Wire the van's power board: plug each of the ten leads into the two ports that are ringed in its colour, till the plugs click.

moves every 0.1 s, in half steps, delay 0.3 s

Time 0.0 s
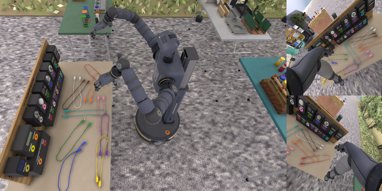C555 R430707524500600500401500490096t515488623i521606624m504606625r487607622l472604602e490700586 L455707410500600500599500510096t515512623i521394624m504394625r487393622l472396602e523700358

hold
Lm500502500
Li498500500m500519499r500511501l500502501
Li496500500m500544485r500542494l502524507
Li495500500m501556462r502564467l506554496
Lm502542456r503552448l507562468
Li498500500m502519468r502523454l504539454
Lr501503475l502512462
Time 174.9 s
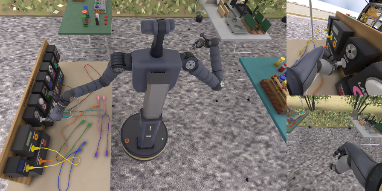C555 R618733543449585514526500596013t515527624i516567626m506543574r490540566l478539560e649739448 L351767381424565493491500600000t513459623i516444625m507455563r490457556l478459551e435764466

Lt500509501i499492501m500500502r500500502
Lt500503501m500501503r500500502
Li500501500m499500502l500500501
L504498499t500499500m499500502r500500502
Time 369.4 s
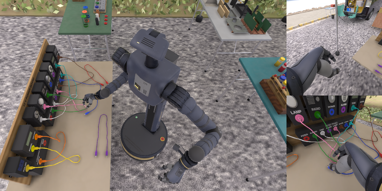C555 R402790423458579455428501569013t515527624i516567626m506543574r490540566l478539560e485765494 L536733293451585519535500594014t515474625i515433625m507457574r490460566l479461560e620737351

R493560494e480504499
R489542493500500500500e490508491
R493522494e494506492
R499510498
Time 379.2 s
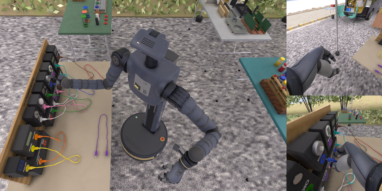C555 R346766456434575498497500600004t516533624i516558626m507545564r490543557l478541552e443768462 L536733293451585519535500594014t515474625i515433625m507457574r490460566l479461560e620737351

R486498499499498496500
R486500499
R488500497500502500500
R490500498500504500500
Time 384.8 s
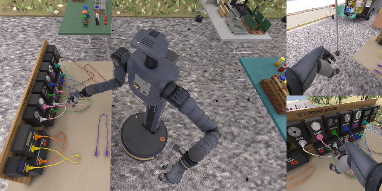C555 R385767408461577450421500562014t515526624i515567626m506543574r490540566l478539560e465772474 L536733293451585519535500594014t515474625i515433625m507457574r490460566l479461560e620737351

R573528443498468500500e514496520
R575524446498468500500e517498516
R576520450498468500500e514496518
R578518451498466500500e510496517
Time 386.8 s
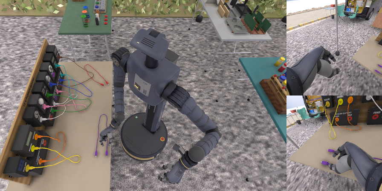C555 R449803351505571429400500492014t515526624i515567626m506543574r490540566l478539560e464773467 L536733293451585519535500594014t515474625i515433625m507457574r490460566l479461560e620737351

hold
hold
R501504488
R502508474
R502516464500502500500
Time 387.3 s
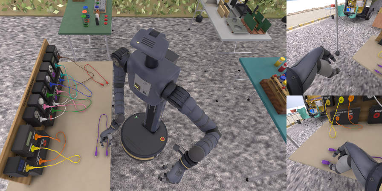C555 R450805350505571430400500492014t515526624i515567626m506543574r490540566l478539560e464773466 L536733293451585519535500594014t515474625i515433625m507457574r490460566l479461560e620737351

R504526464
R503530472
R502528484
R499522496
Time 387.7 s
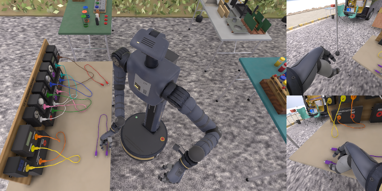C555 R450808344505571430400500493014t515526624i515567626m506543574r490540566l478539560e465774461 L536733293451585519535500594014t515474625i515433625m507457574r490460566l479461560e620737351

R500514500
R500508500
hold
hold
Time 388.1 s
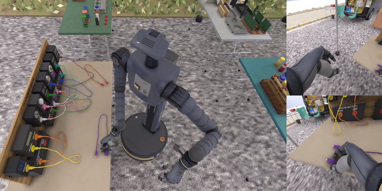C555 R450813341505571430400500493014t515526624i515567626m506543574r490540566l478539560e467774457 L536733293451585519535500594014t515474625i515433625m507457574r490460566l479461560e620737351

Rt499504500i500494499
Ri500493500
Rt499505500
Rt499505500i500495500
Rt499504500i501493500
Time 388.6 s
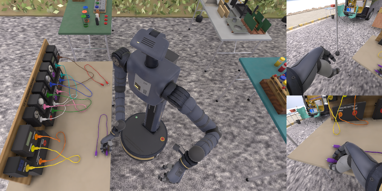C555 R450814341505571429400500493011t516528624i515565626m506543574r490540566l478539560e467774457 L536733293451585519535500594014t515474625i515433625m507457574r490460566l479461560e620737351

Rt499505500i501493500
Rt500503499i501496499
Rt500509497i501491496m500500498r500500498l501500498
Rt500515495i502486494m500500497r500500497
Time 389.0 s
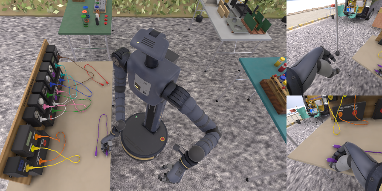C555 R450814341505571429400500493005t516531625i516559626m506543574r490540566l478539560e467774457 L536733293450585519535500594014t515474625i515433625m507457574r490460566l479461560e620737351

Rt500517494i502485493m500500497l501501497
Ri503484494m500500497r500500497
Rm500500497r500500497l501501497
Rt500516495m500500497
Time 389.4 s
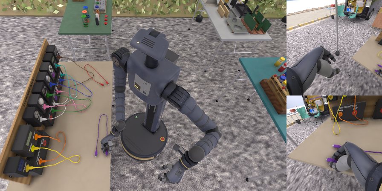C555 R450814341505571429400500493003t516532624i516557626m506543573r490540564l479539558e467774457 L536733293450585519535500594014t515474625i515433625m507457574r490460566l479461560e620737351

Rm500500497r500500497l500500498
Rm500500497l500500498
R498500501m500500497r500501497l500500498
R498490501e491500502
R493476504t500514496i502487495m500500497r500501498l500501498e488500505
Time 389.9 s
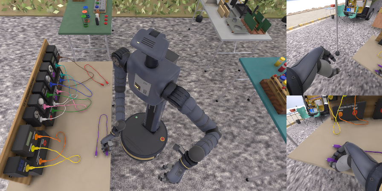C555 R450814341505571429400500493002t516533624i517557626m506544569r490540561l479540555e467774457 L536733293450585519535500594014t515474625i515433625m507457574r490460566l479461560e620737351

R479452511t501509498i501491497r500501498e480498514
R464434522t501508498i500493498m500501498e470496524
R448424537m500501500r499502500e459492535
R437426549e452488546
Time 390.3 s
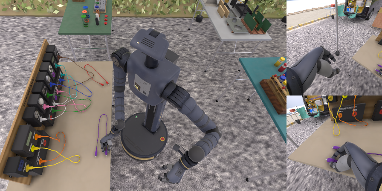C555 R449811342505571430400500493003t515533624i517557626m507544564r490541557l479541552e466774457 L536733293451585519535500594014t515474625i515433625m507457574r490460566l479461560e620737351

R435434558e448484555
R435440567498502500500t502510498i502490497e450480562
R440446572498510500500t502508498i502492497e465480562
R443452577499518498500i501492497e480482557
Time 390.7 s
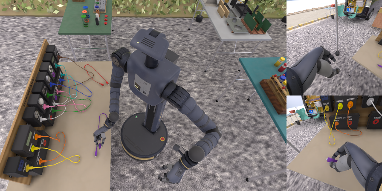C555 R438795350505571430400500493004t515532624i516558626m507545564r490543557l478541551e458772465 L536733293450585519535500594014t515474625i515433625m507457574r490460566l479461560e620737351

R447460578499524498500i501491497e494484552
R450466579499528498500t501510497i501490497r500500499e503486548
R453474577499530498500t501512496i502488496m500500499e510488544
R453482575497532497500t501514495i502487495l500501500e513490540
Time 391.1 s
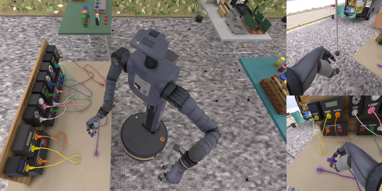C555 R425784366500570429400501502004t516532625i516558626m507545564r490543557l478541551e450768477 L536733293450585519535500594014t515474625i515433625m507457574r490460566l479461560e620737351

R454490571497534497500t501515495i502485494e518492535
R455496569497534497500t501516495i503484494e522494530
R457502568497536497500e525494524
R459504568497536497500t501514496i502486495e526496521
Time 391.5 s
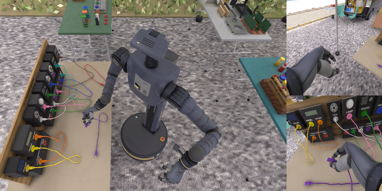C555 R414779382485569429403504524003t516533624i516558626m507545563r490543556l478542551e451765487 L536733293450585519535500594014t515474625i515433625m507457574r490460566l479461560e620737351

R461504567497536497500t501515495i502485494e526498519
R465506568497536497500t501511497i502489497l500500499e527500515
R468506566496536499500t501509497i502491497e528500513
R470506567496536499500t500507498i501493498l501500500e529500509
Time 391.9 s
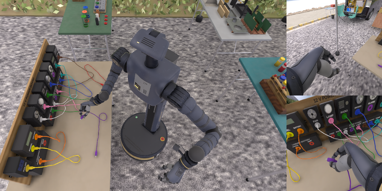C555 R405779395471568432411507545003t516533624i516558626m507545563r490543556l478542551e456764493 L536733293450585519535500594014t515474625i515433625m507457574r490460566l479461560e620737351

R472504567497536497500i501492497m500500501e528502505
R476502568497536497500r500500501l501499501e524504502
R478500567497536497500t501509498i501491497e523504499
R480500567499538498500t501508498i501492498e522504495
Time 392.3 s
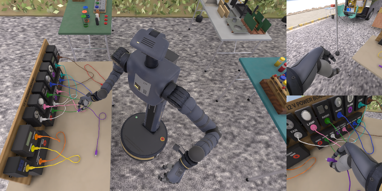C555 R397780410455566440426510566004t516533624i516558626m507545563r490543556l478542551e461763496 L536733293451585519535500594014t515474625i515433625m507457574r490460566l479461560e620737351

R480500565499538498500e519506490
R482500566499536496500t501509497e515508489
R483498564497536495500t500508498e511508486
R483498562497538495500e507510481
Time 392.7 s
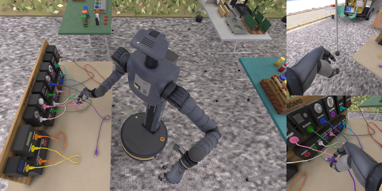C555 R391780427441566454449513585004t516533624i516558626m507545564r490543557l478541552e466764497 L536733293451585519535500594014t515474625i515433625m507457574r490460566l479461560e620737351

R480502557497538495500e508516467
R475508552497536493500e516524448
R465520545498536491500e502522441
R450530536498534491500e476516447
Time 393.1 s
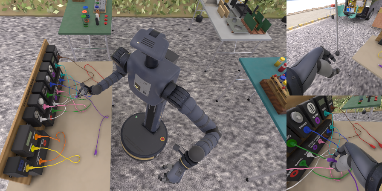C555 R387780441433568470474517595004t516533624i516558626m507545564r490543557l478541552e469766494 L536733293451585519535500594014t515474625i515433625m507457574r490460566l479461560e620737351

R430544525498522491500e456510461
R415552513497510493500t501509497i501490496e445504471
R407552501499502496500t502511497i502489496r500500499l500501500e437500471
R406546490501500496500t501513496i502487495m500500499e432496467
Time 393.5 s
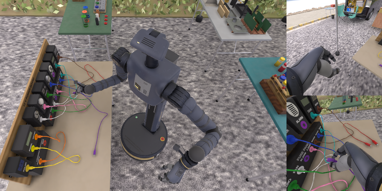C555 R378785450431571486500519598004t516533624i516558626m507545564r490543557l478541552e469770484 L536733293450585519535500594014t515474625i515433625m507457574r490460566l479461560e620737351

R412534483t501514495i502486495e432492465
R422522482t500516495i503484494
R440514486
R456508494r500501499
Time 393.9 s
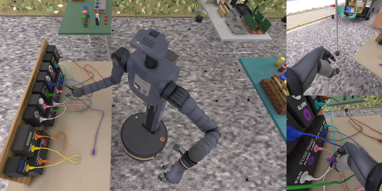C555 R359796450434574487503520598003t516533624i516557626m507545564r490543557l478542551e456770477 L536733293450585519535500594014t515474625i515433625m507457574r490460566l479461560e620737351

R474502498t501514496i502486495l500500499
R488500499t501509498i501490497
Rt500507498i500492497
Rm500500501r500499501l501500501
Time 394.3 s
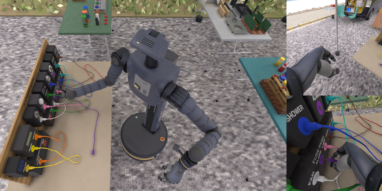C555 R347799447434574487503520598003t515533624i517558626m507545563r490543556l478542551e446768470 L536733293451585519535500594014t515474625i515433625m507457574r490460566l479461560e620737351

hold
Rt501508498
hold
hold
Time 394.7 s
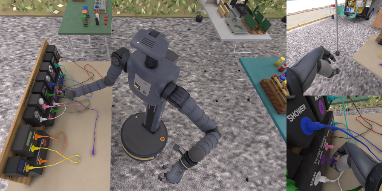C555 R346799447434574487502520598004t515532624i516558626m507545563r490543556l478542551e445768470 L536733293451585519535500594014t515474625i515433625m507457574r490460566l479461560e620737351

R496498499500496498500t501509498
R492498500499492496500i502491497
R487498501
R487500501t501509497
R486500499
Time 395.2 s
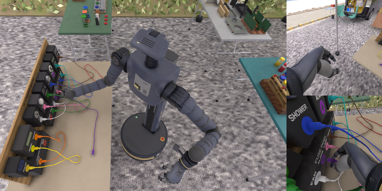C555 R346799447434574486501520598004t515532625i516558625m507545564r490542557l478542552e445768470 L536733293451585519535500594014t515474625i515433625m507457574r490460566l479461560e620737351

R488500497500502500500
hold
Rt502511497i501489496m500500499r500501499
R496500499t502512497i501487496
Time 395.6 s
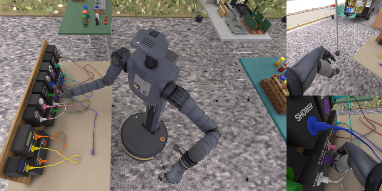C555 R343799447436575484500520598003t514533624i517558626m507545564r490542557l478542552e443767470 L536733293451585519535500594014t515474625i515433625m507457574r490460566l479461560e620737351

R497500497t502514496i502485495l500500499
Rt503516495i503484494
Rt503516495i503483493
Rt503518494i503481492
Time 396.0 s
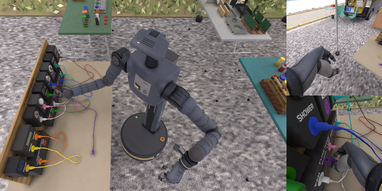C555 R343799447436575485500520598003t514533624i516558625m507545563r490543556l478542551e442767469 L536733293450585519535500594014t515474625i515433625m507457574r490460566l479461560e620737351

R497502497t503524491i504476489
R495502497500502500500t504524491
R493502496500504498500
R489502493500508498500
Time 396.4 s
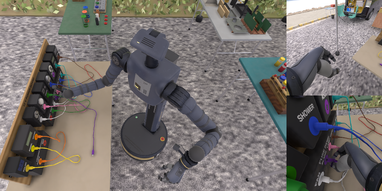C555 R343799446436575485500520598003t514533624i516557625m507545563r490543556l478542551e442767469 L536733293450585519535500594014t515474625i515433625m507457574r490460566l479461560e620737351

R485500492500510498500
R483500492500510500500
R480500491500508500500
R478502491
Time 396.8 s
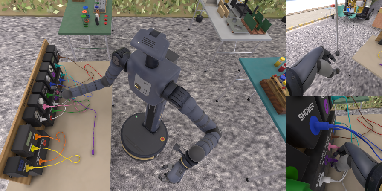C555 R342799446436576488505519598001t513535624i518558626m507545563r490543556l478542551e440767467 L536733293450585519535500594014t515474625i515433625m507457574r490460566l479461560e620737351

R476500490498502501500t508522492 L496500499
R474500490t506521492
R474500488
R474500488500498502500
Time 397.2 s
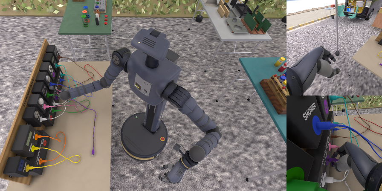C555 R341799446437577492510519598001t511536623i517559626m507545563r490543556l478542551e438766463 L536733293450585519535500594014t515474625i515433625m507457574r490460566l479461560e620737351

hold
hold
hold
R486502497500498502500
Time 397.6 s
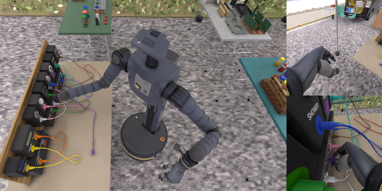C555 R340799445437577493512519597000t510538623i517560626m507545563r490543556l478542551e437765462 L536733293450585519535500594014t515474625i515433625m507457574r490460566l479461560e620737351

R494502501500498500500t505515495i502479492
R496502501500500500500t501505498i500493498e498500510
R499502504t499500500i500501500
Rt500499500i501503500
Rt500498500i501504500
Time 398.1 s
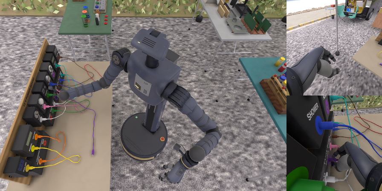C555 R340799445437577493512519598000t511537623i517560626m507545563r490543556l478542551e437765462 L536733293450585519535500594014t515474625i515433625m507457574r490460566l479461560e620737351

Rt500497499i500504500
Rt502492500i499505499m500499505r500498503l500498504
Rt504492501m500498507r500499503l500499503
R502500500t504495501m500498508r500498506l501498506
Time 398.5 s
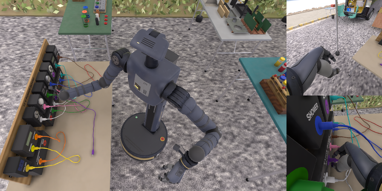C555 R340799446437577493512519597004t510535623i517562626m507545563r490543556l478542551e437765463 L536733293450585519535500594014t515474625i515433625m507457574r490460566l479461560e620737351

R510496500i499500500m499500506r500499503
R522492501m499501504l500500503
R548482505m500500502r500500502l500500502 L500500500
R572472507500496500500m500501502
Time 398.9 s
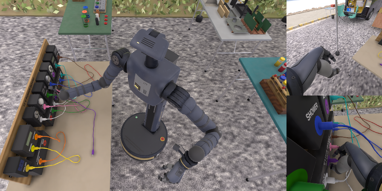C555 R340799446437577493512519597013t514527624i516567625m507543570r490542560l478540554e437765463 L536733293451585519535500594014t515474625i515433625m507457574r490460566l479461560e620737351

R591466507502488500500r500500502l501500502
R598466503504480501500r500500502e572512558
R597466496505476503500r500500502l501500501e572506562
R595468488507474504500e569500557
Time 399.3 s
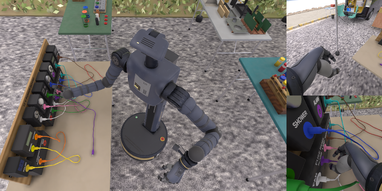C555 R350795447437577492511519598013t514527624i515567625m506543573r490541563l478539558e444768467 L535733293451585519535500594014t515474625i515433625m507457574r490460566l479461560e620737351

R592472477511474507500r500499501e562498550
R587476469512476511500r500499501e554494542
R583480460515478514500e561500519
R577484453519478517500e564506497
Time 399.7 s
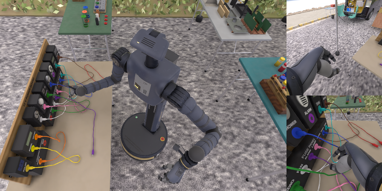C555 R370788446437576484494516599014t514527624i515567625m506544574r490541565l479539559e459770480 L536733293451585519535500594014t515474625i515433625m507457574r490460566l479461560e620737351

R571488443518480521500e551504494
R564490437517480523500e530502497
R559494434516480520500e517500496
R554498430514476518500e510502492
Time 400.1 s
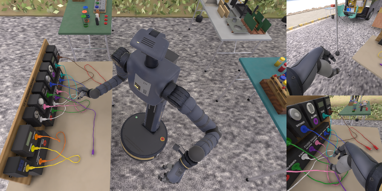C555 R386783440434573481479505598014t514527624i515567625m506544574r490540566l479539559e472770484 L536733293451585519535500594014t515474625i515433625m507457574r490460566l479461560e620737351

R548502427509472514500e505502495
R544504426505470512500e501502496
R537504429503466507500
R533506432501464502500
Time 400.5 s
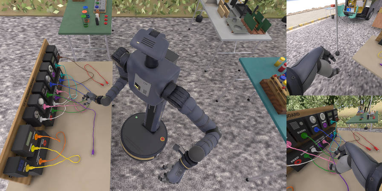C555 R401781424426564479462487592014t514527624i515567625m506544574r490540566l479539559e477770483 L536733293451585519535500594014t515474625i515433625m507457574r490460566l479461560e620737351

R525508436499464498500
R523510440497464493500
R520510441498464491500e473498508
R518510443498462489500
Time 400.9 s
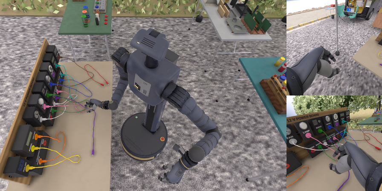C555 R410782408429560463443482580014t514527624i515567625m506544574r490540566l479539559e476770483 L536733293451585519535500594014t515474625i515433625m507457574r490460566l479461560e620737351

R513510444498462489500
R513512444501464488500
R513514446501464488500
R511514443501464488500
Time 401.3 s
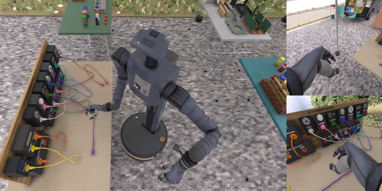C555 R415784395445563445423487562014t514527624i515567625m506544574r490540566l479539559e472770484 L536733293450585519535500594014t515474625i515433625m507457574r490460566l479461560e620737351

R510516443502464490500e455496491
R510518441502464490500e450496486
R510524439502464490500e451496482
R509528434504464493500
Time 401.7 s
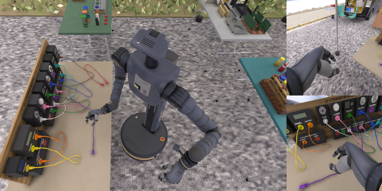C555 R419787382467567434408494540014t514527624i515567625m506544574r490540566l479539559e465770483 L536733293450585519535500594014t515474625i515433625m507457574r490460566l479461560e620737351

R510534432503464495500
R510538432501466496500
R507540438500472498500
R506542448500476500500
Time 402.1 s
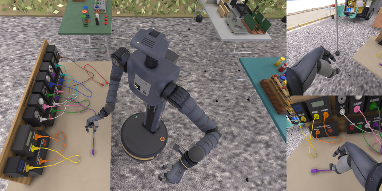C555 R422792369489570430401499514014t514527624i515567625m506544574r490540566l479539559e455769479 L536733293451585519535500594014t515474625i515433625m507457574r490460566l479461560e620737351

R505538460500486502500e486500474
R504532474
R501520486
R501510494
